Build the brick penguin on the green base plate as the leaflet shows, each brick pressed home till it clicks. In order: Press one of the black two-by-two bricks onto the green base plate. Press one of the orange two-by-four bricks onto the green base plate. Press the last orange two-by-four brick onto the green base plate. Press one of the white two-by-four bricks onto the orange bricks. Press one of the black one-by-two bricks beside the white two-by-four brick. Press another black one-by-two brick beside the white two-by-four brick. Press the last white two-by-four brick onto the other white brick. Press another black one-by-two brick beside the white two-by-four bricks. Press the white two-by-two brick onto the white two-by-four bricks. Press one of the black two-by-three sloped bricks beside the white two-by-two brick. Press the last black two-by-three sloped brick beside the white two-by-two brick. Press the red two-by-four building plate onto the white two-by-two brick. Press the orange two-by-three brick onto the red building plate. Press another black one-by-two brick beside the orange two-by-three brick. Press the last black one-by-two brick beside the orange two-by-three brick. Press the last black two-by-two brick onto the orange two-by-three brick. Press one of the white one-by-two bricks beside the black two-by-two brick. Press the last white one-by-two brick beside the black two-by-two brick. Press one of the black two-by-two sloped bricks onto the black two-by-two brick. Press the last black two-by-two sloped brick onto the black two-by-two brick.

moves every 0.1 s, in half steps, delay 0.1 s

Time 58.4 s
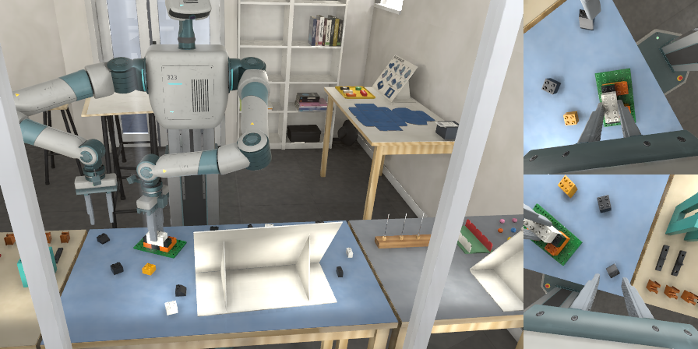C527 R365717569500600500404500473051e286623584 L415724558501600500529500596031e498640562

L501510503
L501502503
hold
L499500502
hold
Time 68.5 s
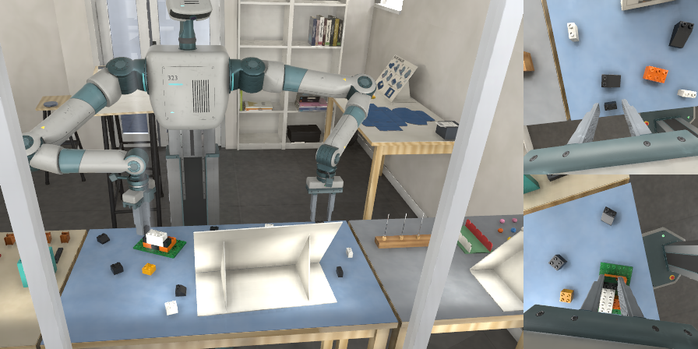C527 R403721562500600500529500596031e318648563 L562728600500600500401499485052e598617664

R502506501
R499504502
R497504501
R497506501
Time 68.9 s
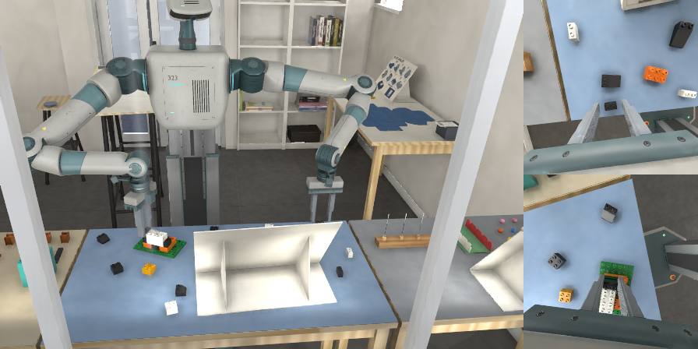C527 R404723562500600500529500596031e319649563 L562728600499600500401499485052e598617664

R497510501
R498516504
R498520504
R498520504
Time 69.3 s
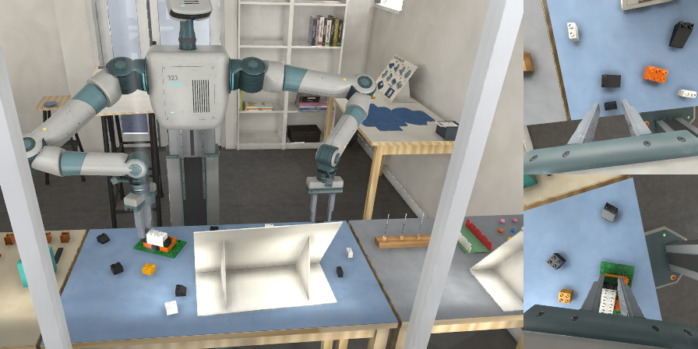C527 R404724562500600500529500596031e319650563 L562728600500600500401499485052e598616664

R498520504
R497518503
R497510503
R497502503
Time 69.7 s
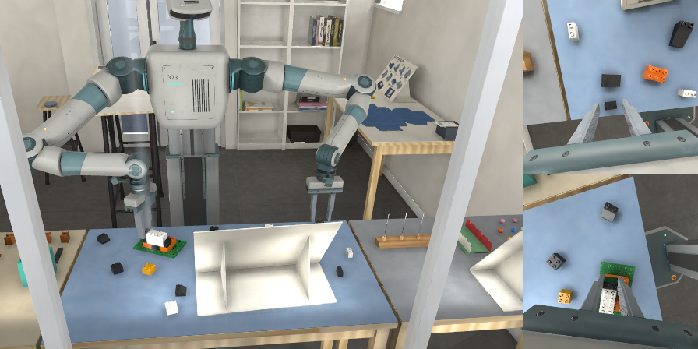C527 R404724562500600500529500596031e319650563 L562728600500600500401499485052e598617663

hold
R498500504
hold
hold
